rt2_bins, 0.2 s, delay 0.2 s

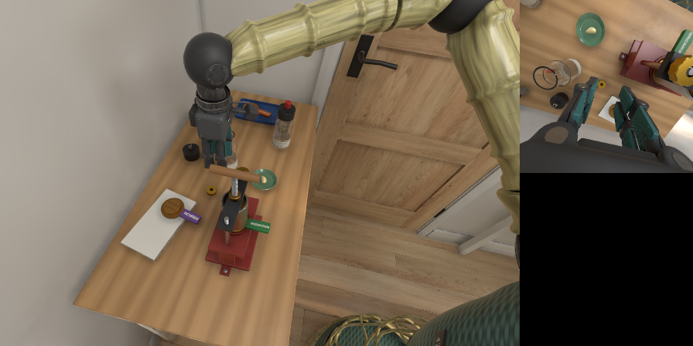R 758 -86 174, 0 0 -100, -38 92 0, 38. Camera 489 228 628, 28 -56 -78, -85 -52 7

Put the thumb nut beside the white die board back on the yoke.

0 137 129 91 128 128 181 168
